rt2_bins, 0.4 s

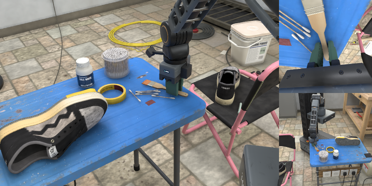R 343 -454 13, 0 0 -100, -39 -92 0, 16. Camera 270 312 528, 19 -80 -57, -98 -21 -4

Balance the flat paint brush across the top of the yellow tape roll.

0 128 128 141 128 128 128 254
